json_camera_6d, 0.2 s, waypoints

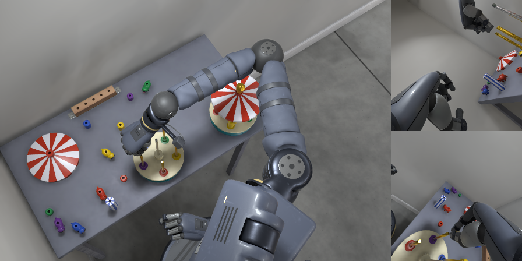R -170 65 1278, -4 35 94, -84 50 -22, 0, tips 15 39 125, 17 49 125, 6 44 69, -10 40 61, -21 39 56. L -88 291 1262, -81 34 48, 59 50 64, 25, tips 16 -19 107, 17 -75 107, 6 -43 74, -10 -40 66, -21 -39 59. Base. Camera 2216, 4 -35 -94
{"right": {"position": [-0.170, 0.065, 1.278], "rotation": [0.542, 0.795, -0.272, -0.839, 0.495, -0.223], "gripper": 0.000, "thumb": [0.015, 0.039, 0.125], "index": [0.017, 0.049, 0.125], "middle": [0.006, 0.044, 0.069], "ring": [-0.010, 0.040, 0.061], "little": [-0.021, 0.039, 0.056]}, "left": {"position": [-0.088, 0.291, 1.262], "rotation": [0.021, -0.800, 0.600, 0.587, 0.496, 0.640], "gripper": 0.025, "thumb": [0.016, -0.019, 0.107], "index": [0.017, -0.075, 0.107], "middle": [0.006, -0.043, 0.074], "ring": [-0.010, -0.040, 0.066], "little": [-0.021, -0.039, 0.059]}, "base": [0.000, 0.000, 0.000]}

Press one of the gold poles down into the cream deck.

{"right": {"position": [-0.171, 0.073, 1.299], "rotation": [0.543, 0.790, -0.284, -0.839, 0.495, -0.226], "gripper": 0.000, "thumb": [0.016, 0.046, 0.123], "index": [0.018, 0.048, 0.125], "middle": [0.006, 0.044, 0.072], "ring": [-0.010, 0.040, 0.064], "little": [-0.021, 0.039, 0.059]}, "left": {"position": [-0.088, 0.290, 1.262], "rotation": [0.022, -0.800, 0.600, 0.590, 0.495, 0.638], "gripper": 0.025, "thumb": [0.016, -0.020, 0.107], "index": [0.016, -0.075, 0.108], "middle": [0.006, -0.044, 0.074], "ring": [-0.010, -0.040, 0.066], "little": [-0.021, -0.039, 0.059]}, "base": [0.000, 0.000, 0.000]}
